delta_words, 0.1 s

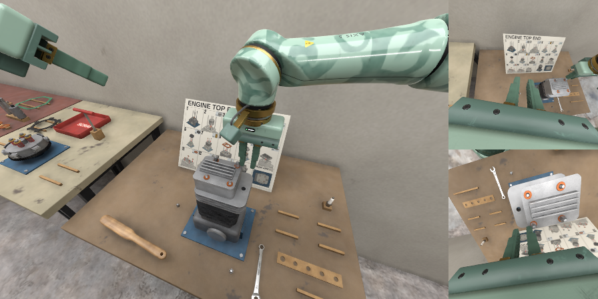R 56 283 278, 0 100 1, -94 0 34, 15. L -233 101 313, 41 71 58, 82 0 -58, 15. Base. Head 0 41. Camera 567, 0 66 75, 100 0 0

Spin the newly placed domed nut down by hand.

R right 3 up 1 tipaway 0 open 1 L left 2 up 1 near 2 tipaway 0 B500500501
